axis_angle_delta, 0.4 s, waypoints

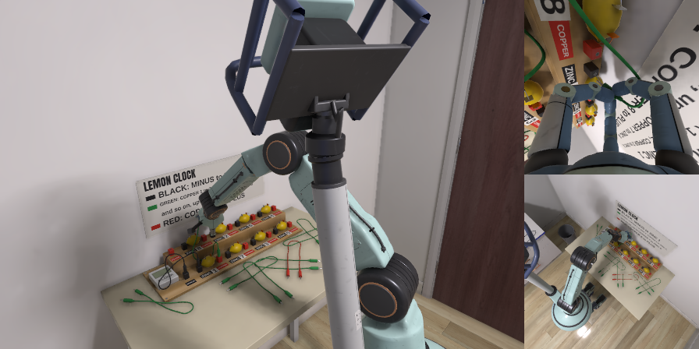R 658 39 124, 68 -30 -66, 61 -27 75, 3, tips 0 -5 126, 11 3 133, -11 4 133. Base. Camera -300 563 697, 72 -60 -34, -65 -76 -4

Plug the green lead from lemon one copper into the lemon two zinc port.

position: 0.1 -0.2 -0.7; rotation: -0.21 -0.94 -0.25 4.7; gripper: 0.0; thumb: 0.0 0.1 0.1; index: -1.4 -0.5 -1.1; middle: 1.5 -0.6 -1.1
